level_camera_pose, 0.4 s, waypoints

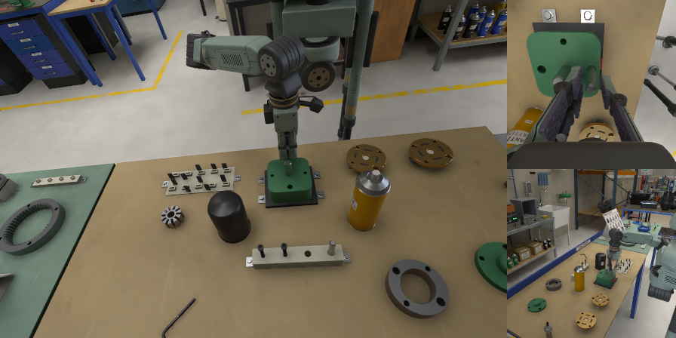R 16 485 483, 0 100 0, 1 0 100, 25. Base. Camera 600, -11 75 65, 99 15 0
R504621371500600500501500600025 B500500500

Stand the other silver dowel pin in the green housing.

R504619371500600500500500600026
